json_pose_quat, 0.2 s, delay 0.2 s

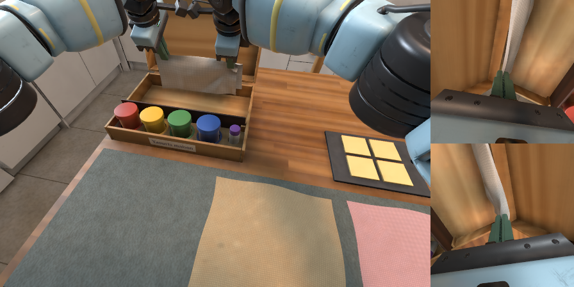R 749 -42 135, 42 -9 -90, 88 -19 43, 2. L 791 144 137, 42 -9 -90, -88 20 -43, 2. Base. Head 0 50. Camera 234 0 407, 64 0 -77, 0 -100 0
{"right": {"position": [0.749, -0.042, 0.135], "rotation": [0.169, 0.760, 0.613, 0.137], "gripper": 0.002}, "left": {"position": [0.791, 0.144, 0.137], "rotation": [0.137, -0.610, 0.762, -0.170], "gripper": 0.002}, "base": [0.000, 0.000, 0.000], "head": [0.002, 0.871]}

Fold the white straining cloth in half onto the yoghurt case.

{"right": {"position": [0.745, -0.041, 0.123], "rotation": [0.166, 0.760, 0.612, 0.140], "gripper": 0.000}, "left": {"position": [0.787, 0.145, 0.124], "rotation": [0.138, -0.613, 0.759, -0.169], "gripper": 0.003}}
